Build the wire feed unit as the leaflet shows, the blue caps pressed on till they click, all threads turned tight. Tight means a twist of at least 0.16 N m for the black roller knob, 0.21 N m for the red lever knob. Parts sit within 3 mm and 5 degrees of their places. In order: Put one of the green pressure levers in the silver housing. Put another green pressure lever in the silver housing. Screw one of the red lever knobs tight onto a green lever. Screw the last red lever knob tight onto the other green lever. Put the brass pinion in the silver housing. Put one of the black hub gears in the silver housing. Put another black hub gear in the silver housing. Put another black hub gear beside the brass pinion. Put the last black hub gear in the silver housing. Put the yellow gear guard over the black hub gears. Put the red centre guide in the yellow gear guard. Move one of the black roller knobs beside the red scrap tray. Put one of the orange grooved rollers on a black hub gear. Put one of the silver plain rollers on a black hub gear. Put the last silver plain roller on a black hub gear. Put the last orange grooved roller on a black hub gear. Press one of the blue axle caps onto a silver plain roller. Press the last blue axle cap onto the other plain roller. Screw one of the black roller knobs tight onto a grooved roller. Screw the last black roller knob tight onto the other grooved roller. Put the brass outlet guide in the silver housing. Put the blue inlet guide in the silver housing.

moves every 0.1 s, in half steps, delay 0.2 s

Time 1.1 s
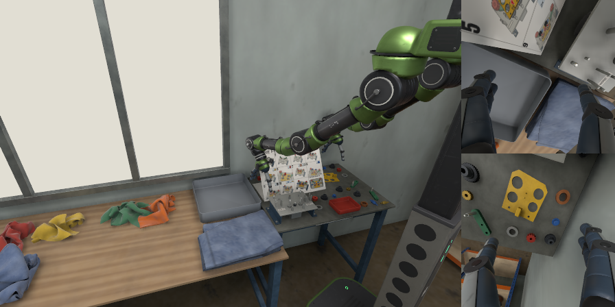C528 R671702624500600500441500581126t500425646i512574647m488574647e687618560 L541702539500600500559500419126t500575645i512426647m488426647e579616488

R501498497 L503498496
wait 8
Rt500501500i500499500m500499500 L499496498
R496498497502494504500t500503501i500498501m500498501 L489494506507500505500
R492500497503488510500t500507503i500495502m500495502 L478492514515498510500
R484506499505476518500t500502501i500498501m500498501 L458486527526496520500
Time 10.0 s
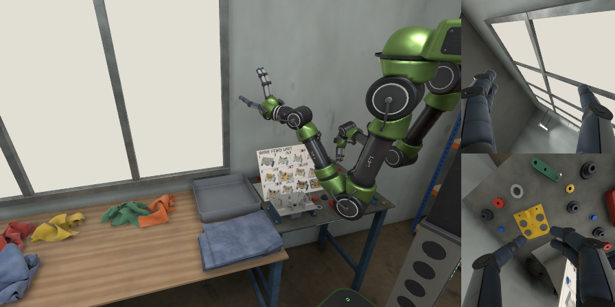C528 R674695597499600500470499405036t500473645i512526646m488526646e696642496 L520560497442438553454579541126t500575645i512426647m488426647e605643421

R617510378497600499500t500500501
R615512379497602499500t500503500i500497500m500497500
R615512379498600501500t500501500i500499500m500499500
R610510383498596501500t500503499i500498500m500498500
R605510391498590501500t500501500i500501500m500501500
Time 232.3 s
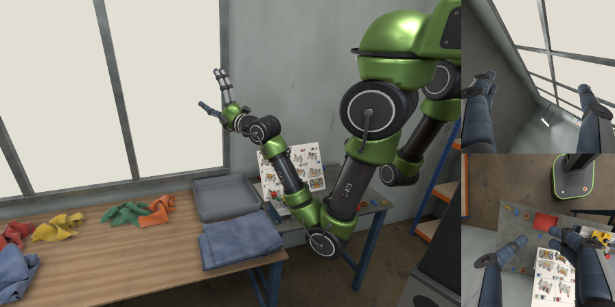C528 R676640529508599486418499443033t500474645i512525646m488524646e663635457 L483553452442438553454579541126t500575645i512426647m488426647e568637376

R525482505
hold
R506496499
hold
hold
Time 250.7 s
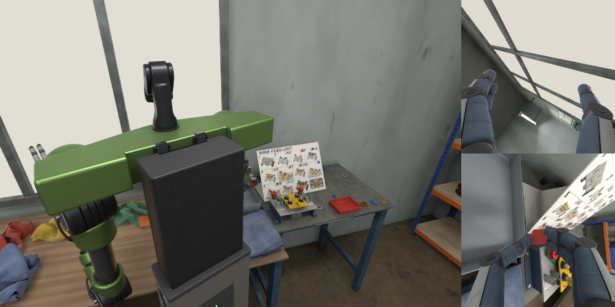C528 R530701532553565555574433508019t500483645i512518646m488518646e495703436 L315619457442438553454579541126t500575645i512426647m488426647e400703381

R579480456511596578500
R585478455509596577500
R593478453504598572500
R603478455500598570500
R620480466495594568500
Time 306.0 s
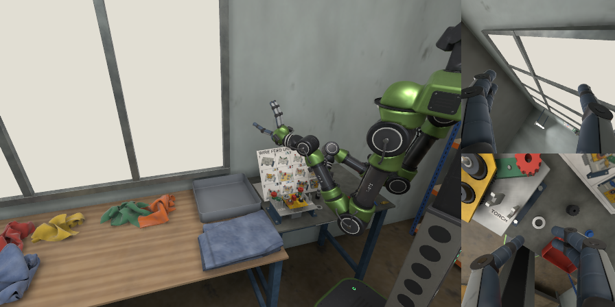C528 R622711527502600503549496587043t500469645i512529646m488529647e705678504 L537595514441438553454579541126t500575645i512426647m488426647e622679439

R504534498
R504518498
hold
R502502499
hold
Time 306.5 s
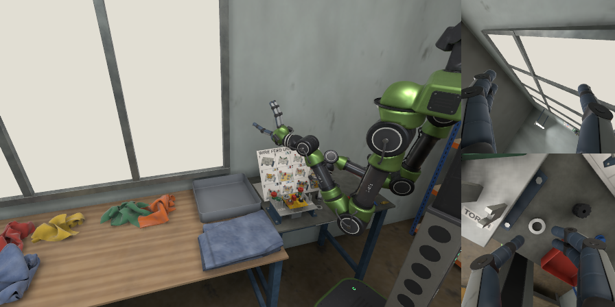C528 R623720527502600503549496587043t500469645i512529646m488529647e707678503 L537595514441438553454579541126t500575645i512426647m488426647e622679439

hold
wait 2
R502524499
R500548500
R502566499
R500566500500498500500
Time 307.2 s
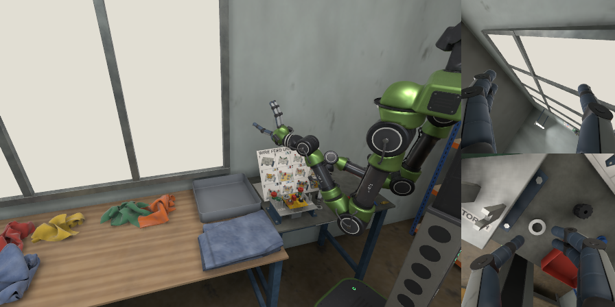C528 R623724527502600503549496587043t500469645i512529646m488529647e707679503 L537595514441438553454579541126t500575645i512426647m488426647e622679439

R502554499
R502538499t500504500i500497500m500496500
R502522499t500505500i500496500m500495500
R502510499500502500500t500505500i500496500m500495500
Rt500505500i500496500m500495500
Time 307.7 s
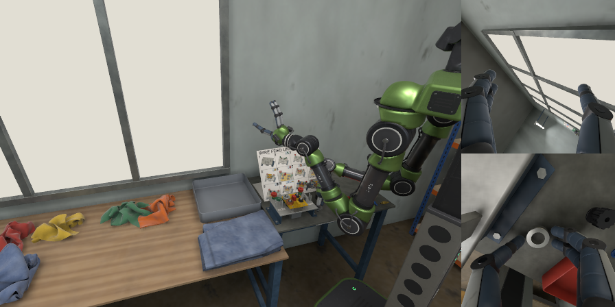C528 R622734527502600503548496588038t500472645i512527646m488527647e707679503 L537595514441438553454579541126t500575645i512426647m488426647e622679439

R503504501500500500500i500496500m500495500
Rt500505500i500496500
Rt500502500i500499500m500498500
Rt500506498i500497499m500496498
Rt500511496i500494498m500493497
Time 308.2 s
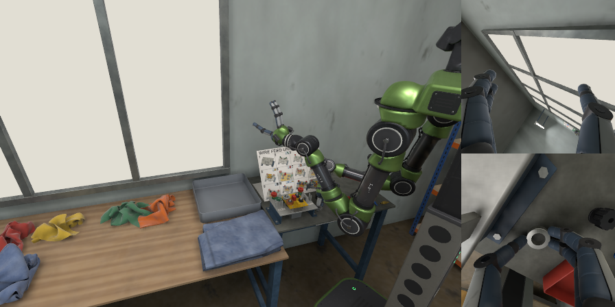C528 R622734527501600502548497588032t500474646i512523646m488523647e707679503 L537595514441438553454579541126t500575645i512426647m488426647e622679439

hold
Ri500493498m500492498
R503500501
R503496501t500509498
R502482499
R502462499
R502428499
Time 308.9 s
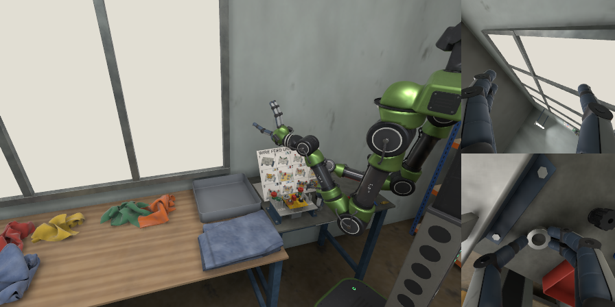C528 R622734527502600503548497588030t500476644i512523646m488523646e707679503 L537595514441438553454579541126t500575645i512426647m488426647e622679439

R502390499
R502360499500502500500
R499342498500504500500
R478354496500522500500
R442384492500552500500
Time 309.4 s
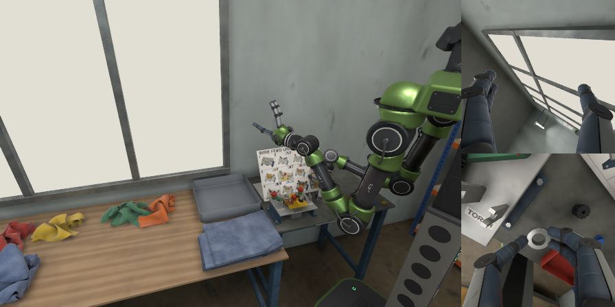C528 R622713527501600503549497587030t500476645i512523646m488523646e705678504 L537595514441438553454579541126t500575645i512426647m488426647e622679439

R409428489499582498500
R384468486499604498500
R378496483500610500500
R378510483501610502500
R392520484502596504500
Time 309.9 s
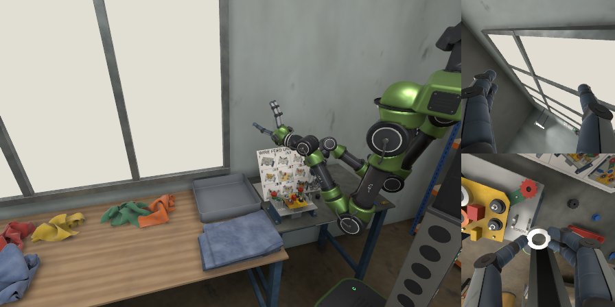C528 R606699526505600501585495552030t500476645i512523646m488523646e693676507 L536595514441438553454579541126t500575645i512426647m488426647e622679439

R415528488502576504500
R442532492502552504500
R469532496502530504500
R487526498501514502500
hold
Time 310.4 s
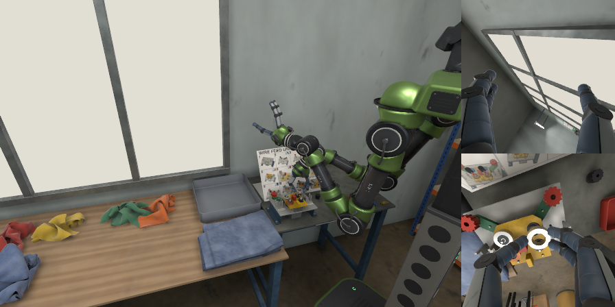C528 R589704524504600500600496505030t500476645i512523646m488523646e685673506 L536595514441438553454579541126t500575645i512426647m488426647e622679439

hold
hold
R503500501
hold
hold
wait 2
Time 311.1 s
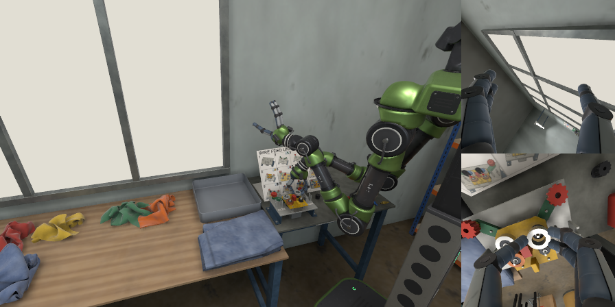C528 R589706524504600500600496502030t500476645i512523646m488523646e685673505 L536595514441438553454579541126t500575645i512426647m488426647e622679439

R501500502501500502500
hold
R501502502
R502504499
R502508499
R504512498
R504514498
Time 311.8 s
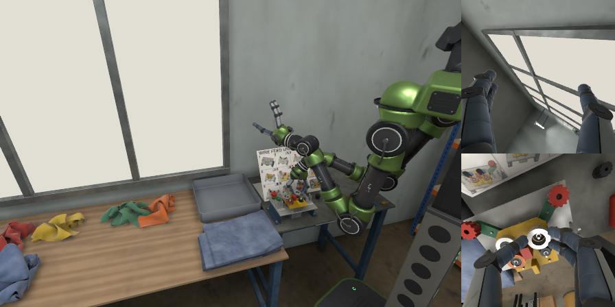C528 R588707524503600500600497502030t500476645i512523646m488523646e685673505 L536595514441438553454579541126t500575645i512426647m488426647e622679439

R504514500
R503514501
R503510501
R502506499
R502502499
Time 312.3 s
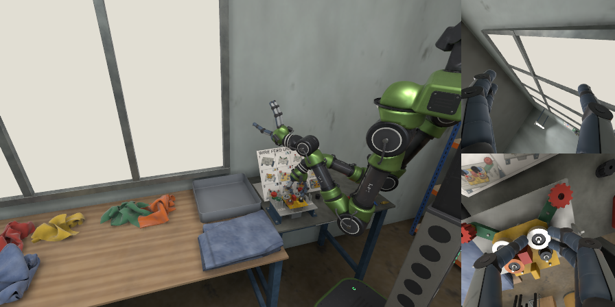C528 R588710524504600500600496502030t500476645i512523646m488523646e686673505 L536595514441438553454579541126t500575645i512426647m488426647e622679439

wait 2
R502500499500502500500t500505499i500496499m500496499
Rt500499500i500499500m500499500
Rt500498500i500502500m500502500
R504498500t500499500i500501500m500501500
R512480501502498499500t500499500i500502500m500502500
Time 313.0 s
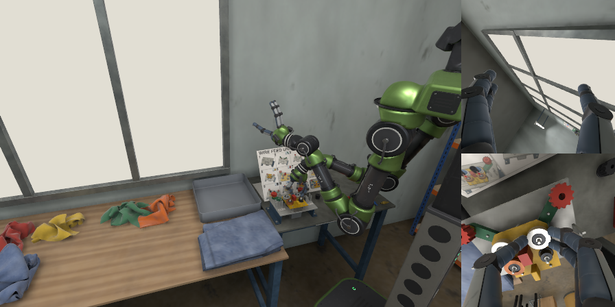C528 R588710524504600500600496501033t500474645i512524646m488524646e686673505 L537595514441438553454579541126t500575645i512426647m488426647e622679439

R526456502i500501500m500501500
R557428509504498500500t500494500i500506500m500506500
R592412517505500502500i500505500m500505500
R620414534507506501500t500494500i500506500m500507500
R632426553507514501500i500504500
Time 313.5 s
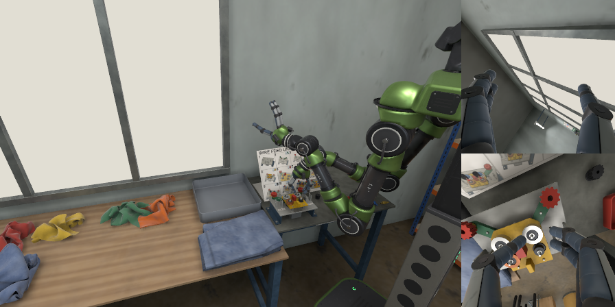C528 R595701525503600502600497502042t500470645i512529646m488528646e690675505 L536595514441438553454579541126t500575645i512426647m488426647e622679439

R631446574506524499500t500497500i500504500
R624464591505532497500t500498501m500502500
R616478602505538497500
R608488606505542497500
R601496607505542497500
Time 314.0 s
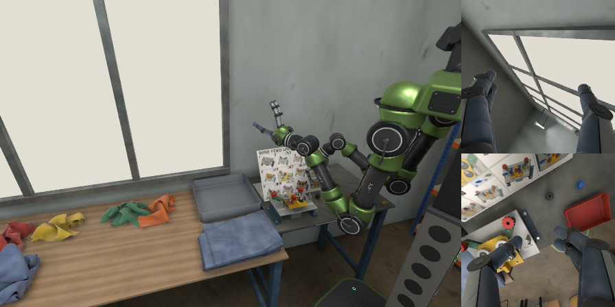C528 R620691539504600505599497487051t500465645i512533646m488533646e704678504 L537595514442438553454579541126t500575645i512426647m488426647e622679439

R597500607505544497500
R593504609505544497500
R588506607505544497500
R585508607505544497500
R585510607505544497500
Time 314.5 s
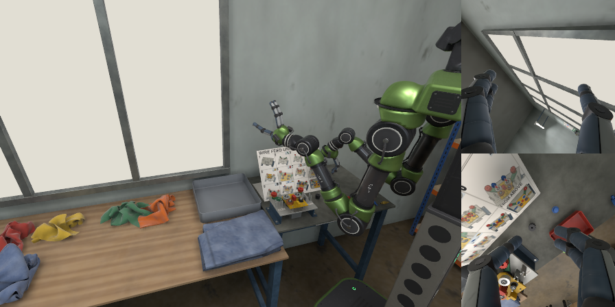C528 R639691560506600506591497459052t500465646i512534646m488533646e710679503 L537595514442438553454579541126t500575645i512426647m488426647e622679439

R585510607505542497500
R583508606505542497500
R581508607505542497500
R575512608504540498500
R562518610504536498500
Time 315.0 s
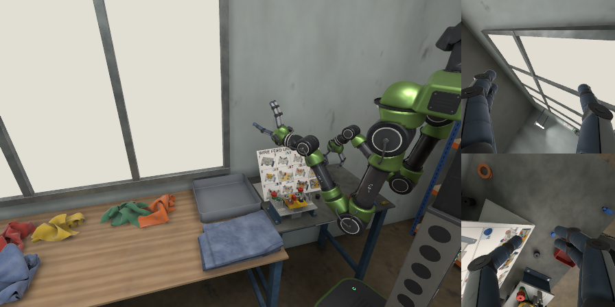C528 R656693580510599506575497434052t500465646i512534646m488533646e711679506 L537595514441438553454579541126t500575645i512426647m488426647e622679439

R548526613502528499500
R525536611502518499500
R502542607500510500500
R482548600501502502500
R467550592499494503500
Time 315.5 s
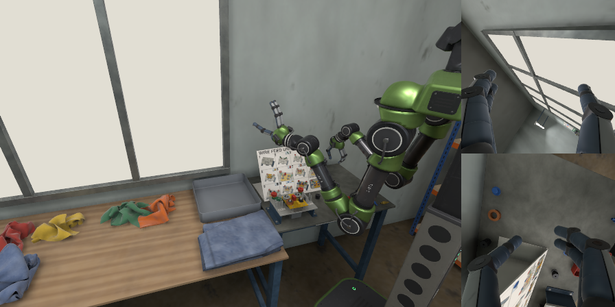C528 R665698602511599504562496421052t500465646i512534646m488533646e707677516 L537595514441438553454579541126t500575645i512426647m488426647e622679439

R457552586499488503500
R450552581498486505500
R448552577498484505500
R449554572498486505500
R456554562498486505500
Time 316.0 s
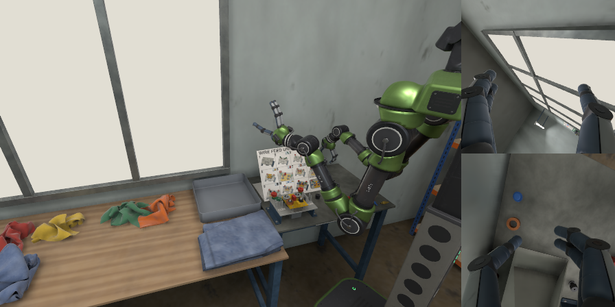C528 R658709620509599503566496425052t500465646i512534646m488533646e702672530 L537595514441438553454579541126t500575645i512426647m488426647e622679439

R464554548
R476546531499492503500
R485538515
R494522505
hold
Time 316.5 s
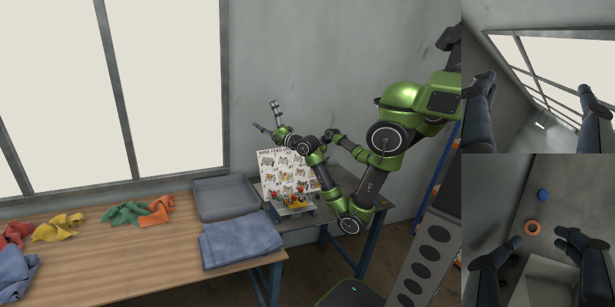C528 R651719630507600502571496430052t500465646i512534646m488533646e698667539 L537595515441438553454579541126t500575645i512426647m488426647e622679439

hold
R501500497
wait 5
R499498498
hold
hold
R499524498
R499548498502500499500
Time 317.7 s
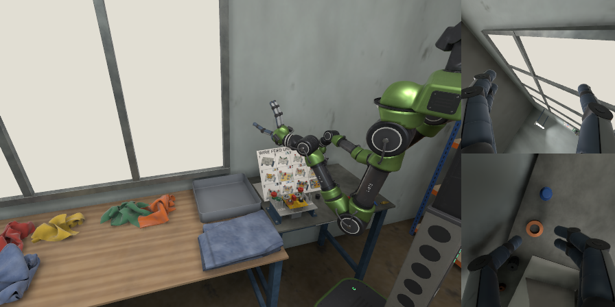C528 R651721630507600502572497430052t500465646i512534646m488533646e698667539 L537595514441438553454579541126t500575645i512426647m488426647e622679439

R498566496
R499566498
R499552498
R501536497t500505500i500496500m500496500
R501520497t500512500i500488500m500488500
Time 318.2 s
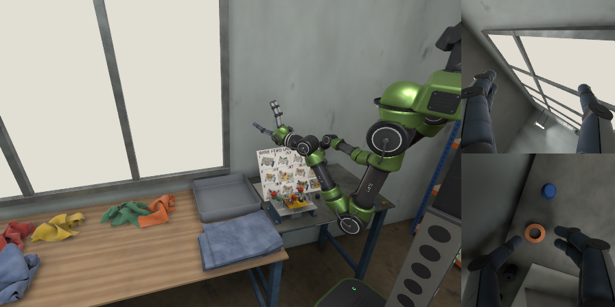C528 R650730630508600503572496430052t500465646i512534646m488533646e697667539 L537595514441438553454579541126t500575645i512426647m488426647e622679439

Rt500512499
Rt500503499i500499500m500499500
Rt500506498i500497499m500497499
Rt500509497i500494498m500494498
Rt500512497i500492498m500491498
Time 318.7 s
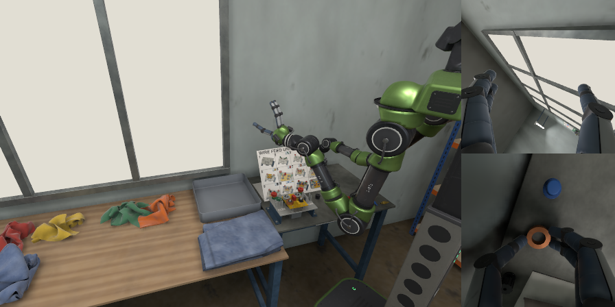C528 R650734630507600503572497430035t500474645i512526646m488525647e697667539 L537595514441438553454579541126t500575645i512426647m488426647e622679439

Rt500510498
Ri500492499
hold
Ri500492498
hold
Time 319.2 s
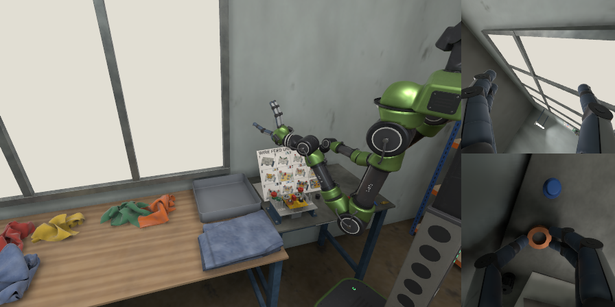C528 R650734630507600503572497430031t500476645i512525646m488524646e697667539 L537595514441438553454579541126t500575645i512426647m488426647e622679439

hold
R502498499
R503490496
R507474492500502500500
R515454481500506500500t500507498i500494499m500495499
R535432455498516501500t500506499i500495499m500496499
R558418425497524504500
R575414397496528505500t500506498
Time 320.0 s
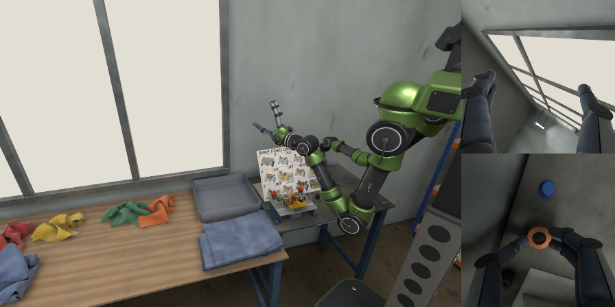C528 R652728628507600503570497428031t500476645i512525646m488524646e699669536 L537595515441438553454579541126t500575645i512426647m488426647e622679439

R579414379496522505500t500508497i500493498m500494498
R561418366496510502500t500509497i500492498
R538424358498496501500m500493498
R510432355499484498500
R491440353498474496500
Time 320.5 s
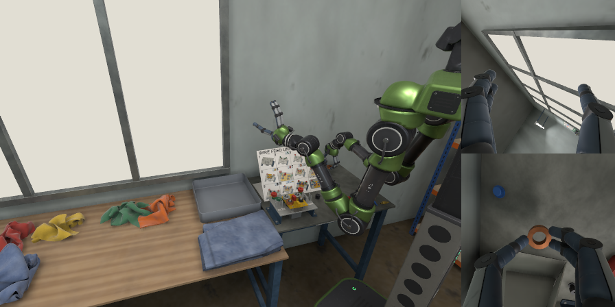C528 R664712604504600501561498421031t500477645i512525646m488524646e709677515 L537595514442438553454579541126t500575645i512426647m488426647e622679439

R472446357500462496500
R462452359500452496500
R454456364501444497500
R451458368501440497500
R447462372501438497500
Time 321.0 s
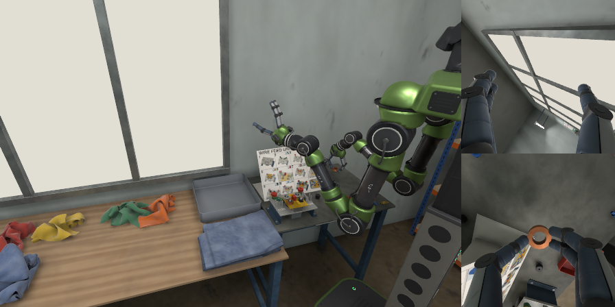C528 R658702577506600503579497438031t500477645i512525646m488524646e716679500 L537595514441438553454579541126t500575645i512426647m488426647e622679439

R444464376502436499500
R441466379502436499500
R441466379502436499500
R440466380502436499500
R441468379502436499500
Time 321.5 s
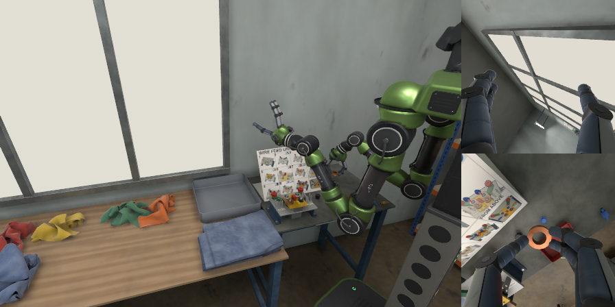C528 R647694553506599508597496476031t500477645i512525646m488524646e719679496 L537595514441438553454579541126t500575645i512426647m488426647e622679439

R440468380503434501500
R440468380503434501500
R434470383503436501500
R430478388501440502500
R419490402500448500500
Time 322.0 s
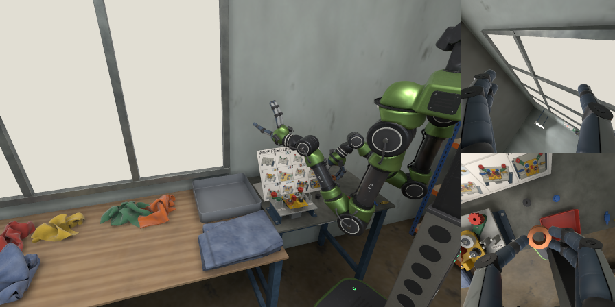C528 R634688531502599513598496519031t500477645i512525646m488524646e717679498 L537595514441438553454579541126t500575645i512426647m488426647e622679439

R410504419498454501500
R402518438496466500500
R397530455496474500500
R397540472495484498500
R399544483
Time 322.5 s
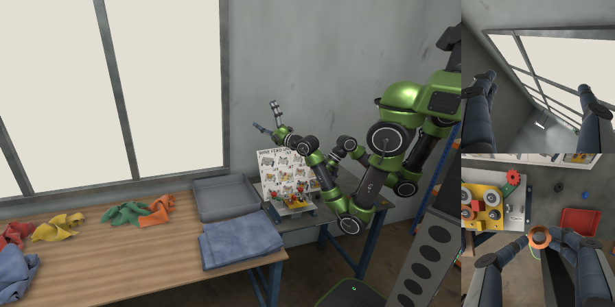C528 R616689516499599512588495547031t500477645i512525646m488524646e704678501 L536595514441438553454579541126t500575645i512426647m488426647e622679439

R402548490496496500500
R407550495496496500500
R419552495
R436552498496498500500
R458546497
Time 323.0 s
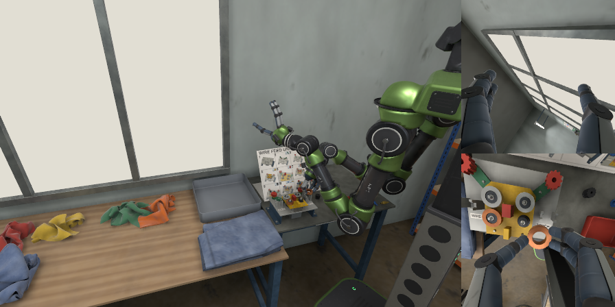C528 R597699514500600510586495551031t500477645i512525646m488524646e691675503 L536595514441438553454579541126t500575645i512426647m488426647e622679439

R477538499
R493524499
hold
hold
hold
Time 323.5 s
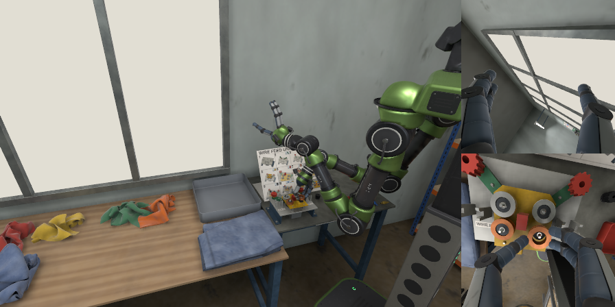C528 R591706514500600508586496551031t500477645i512525646m488524646e688674503 L536595514441438553454579541126t500575645i512426647m488426647e622679439

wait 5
R503498501
hold
hold
hold
R504500498
R504502498
R504506498
R504510500
R504512500
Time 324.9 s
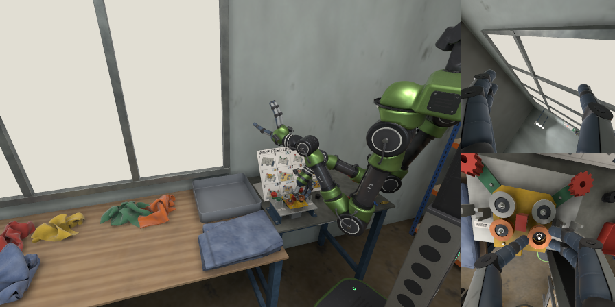C528 R591707514500600508586496551031t500477645i512525646m488524646e688674503 L536595514441438553454579541126t500575645i512426647m488426647e622679439

R504514500
R504514498
R502512499
Ri500491497
hold
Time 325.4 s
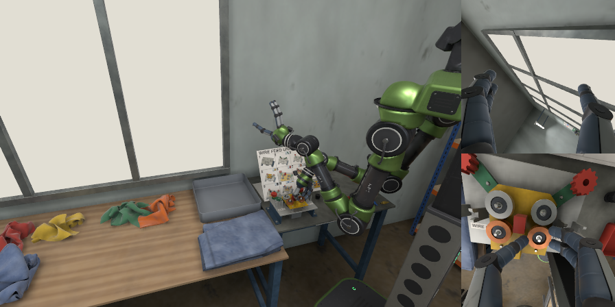C528 R591709514500600508586496551031t500477644i512525646m488524646e689675503 L536595514441438553454579541126t500575645i512426647m488426647e622679439

hold
R502498499500500500500
hold
hold
hold
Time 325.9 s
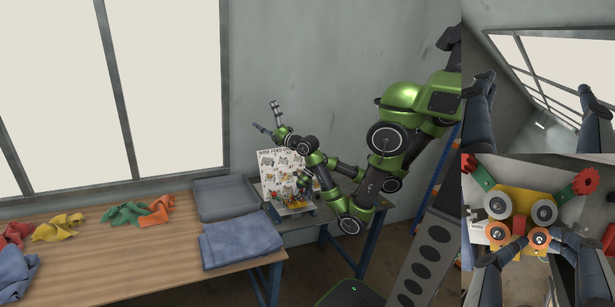C528 R591710514499600508586497551031t500477644i512525646m488524646e689675503 L537595514441438553454579541126t500575645i512426647m488426647e622679439

R504500498t500507498i500492498m500494499
R504502498t500503499i500497499m500498499
R504504498t500499500i500501500m500501500
R504500498502498499500t500498500i500502500m500502500
R504480498t500497500i500503500m500503500
R508458503t500499500i500501500m500501500
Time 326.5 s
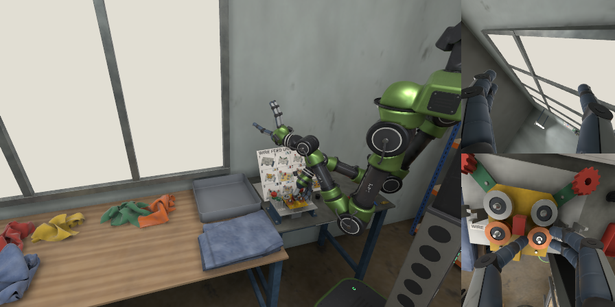C528 R591710514499600508586497551033t500476644i512526646m488525646e689675503 L537595514441438553454579541126t500575645i512426647m488426647e622679439

R532438517500496500500t500499500
R562432540497494499500t500498501i500501500m500501500
R597458564497492499500t500501500i500498500m500498500
R618492583496490497500t500501501
R631520591496490497500t500501500i500499500m500499500
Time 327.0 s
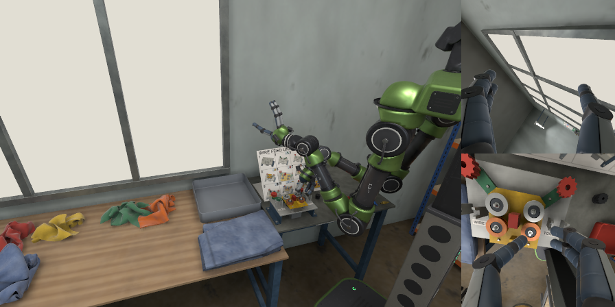C528 R598700519499600507585497553037t500474645i512528646m488527646e692675504 L536595514441438553454579541126t500575645i512426647m488426647e622679439

R634534592496490497500t500505499i500496499m500496499
R636538591498490496500t500499500i500499500m500500501
R636538591498488496500t500502500i500498500m500498500
R634538592497488495500t500501501i500499501m500498501
R633540590497488495500t500503501i500496501m500495500
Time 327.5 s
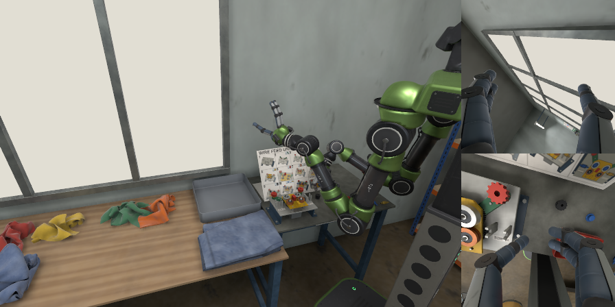C528 R625706536500600505581497559032t500476645i512525646m488524646e709679503 L537595514442438553454579541126t500575645i512426647m488426647e622679439

R627540587497490495500t500503500m500495500
R619542580498490496500t500503500i500495500
R594544563t500503499i500498499
R568546543t500507498i500496499m500496499
R538542525501498497500t500501500i500498500m500499500
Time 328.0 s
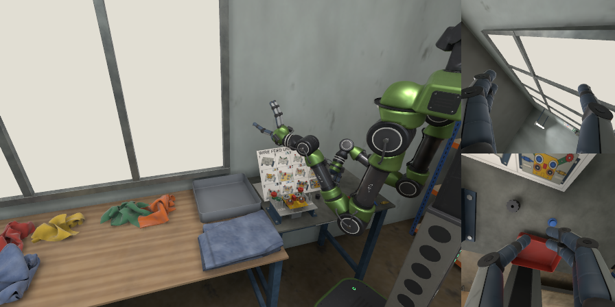C528 R650714552501600503576497565023t500480645i512520647m488519646e717679499 L537595514442438553454579541126t500575645i512426647m488426647e622679439

R520536512501498497500t500503499i500496499m500497499
Rt500497501i500500501m500501500
R503512501
Rm500502501
hold
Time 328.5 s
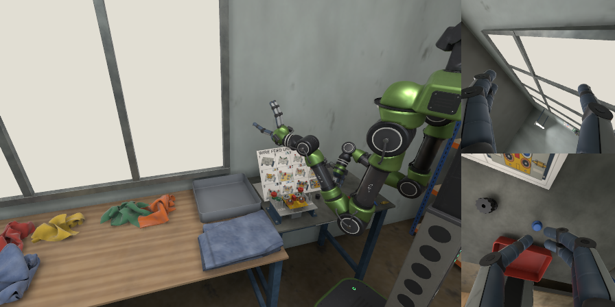C528 R654720555503600503575496566019t500482645i512518647m488517646e718679498 L537595514441438553454579541126t500575645i512426647m488426647e622679439

hold
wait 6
R500524496
R500548496
R501566493
R500566496
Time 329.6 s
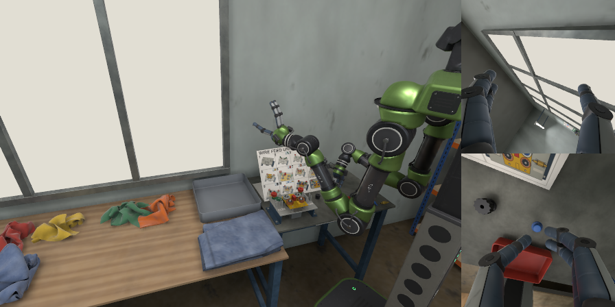C528 R654724555503600503575496566021t500481645i512519647m488519647e718679497 L537595514441438553454579541126t500575645i512426647m488426647e622679439

R501554497
R502540499t500503501i500495500m500495500
R502522499498502501500t500504501i500494500
Rt500505500i500494500m500494500
R502504499500502500500t500505500i500494500m500494500
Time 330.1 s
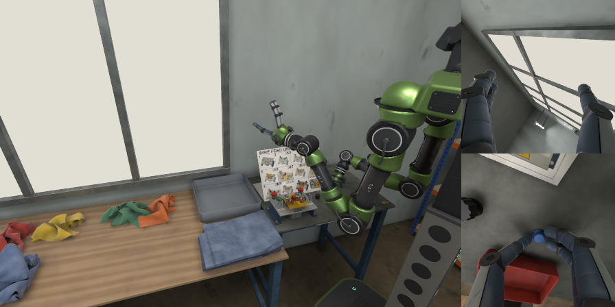C528 R654734555503600502575497566016t500483646i512515647m488516647e718679497 L537595514441438553454579541126t500575645i512426647m488426647e622679439

Ri500498500m500498500
Rt500505498i500496498m500497498
Rt500508496i500493496m500494497
Rt500511495i500491496m500491496
R502504499500498500500t500510496
Rm500492497
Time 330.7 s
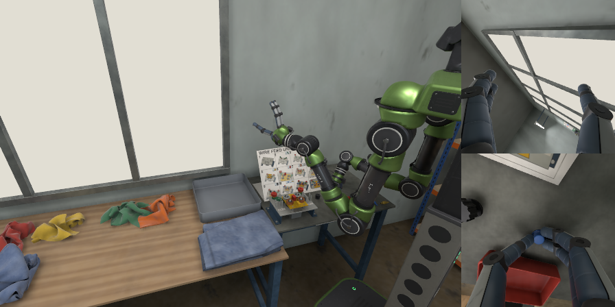C528 R654734555502600502576497565010t500486645i512512647m488513647e718679497 L537595514441438553454579541126t500575645i512426647m488426647e622679439

hold
R502504499500500500500
R502502499
R502498499
R502482499
R504460498
